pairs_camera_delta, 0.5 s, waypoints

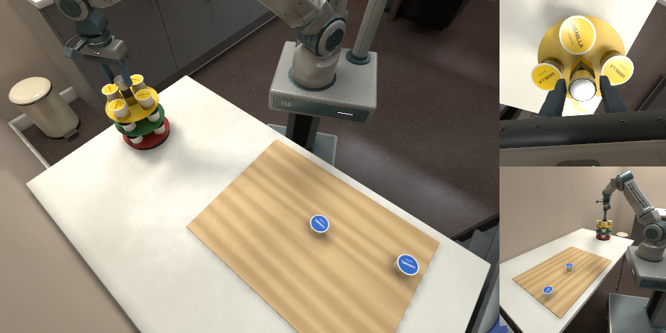R -376 -250 779, 2 53 85, -97 -21 15, 44. Base. Camera 743, -3 -54 -84

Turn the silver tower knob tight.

position x=+0 y=-1 z=+0 rotation rx=-0.2 ry=-3.6 rz=-5.8 grip=-36 | base forward=+0 left=+0 turn_left=+0.0
